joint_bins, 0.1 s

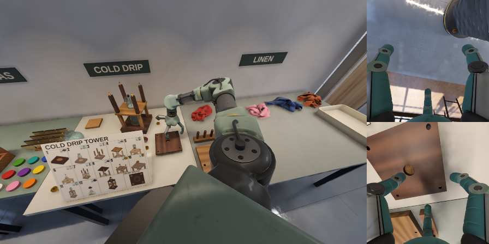R joints 76 70 -103 85 111 -74 126, 436 -499 73, -1 4 -100, 0 -100 -4, 101, tips 0 -58 147, 50 29 147, -51 29 147. L joints 110 26 67 127 32 109 79, 95 538 374, 0 0 -100, 0 -100 0, 142, tips 0 82 147, 71 -41 147, -71 -41 147. Torso joints 415. Base. Head -57 43. Camera 70 -70 695, 40 -61 -69, -84 -55 0

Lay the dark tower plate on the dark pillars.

127 128 128 128 128 129 127 182 128 128 128 128 128 128 128 128 128 128 128 128 128 128 128 128 255 128 128 128 128 128 128 128 128 128 128 128 128 128 128 128
